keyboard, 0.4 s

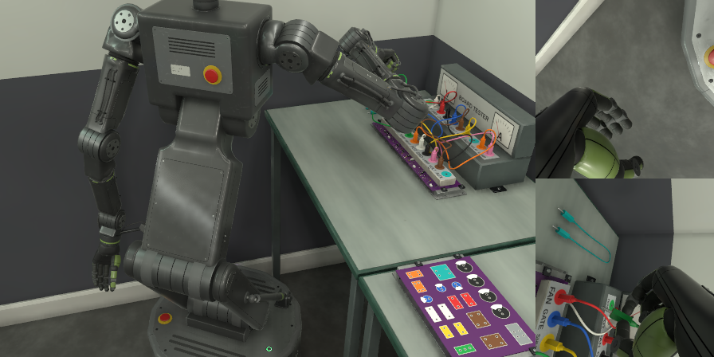R 378 699 1563, 64 74 -20, 28 3 96, 1, tips 18 35 106, 19 56 108, 6 45 63, -10 43 56, -22 42 51. L -496 1230 1248, 6 65 -75, 41 -71 -58, 36, tips 15 -21 124, 21 -72 126, 4 -73 125, -12 -73 122, -27 -75 109. Base. Camera 1668, 0 55 83, 100 1 0

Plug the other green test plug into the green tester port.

R> d77 r2 w25 k4 e1 l16 x1
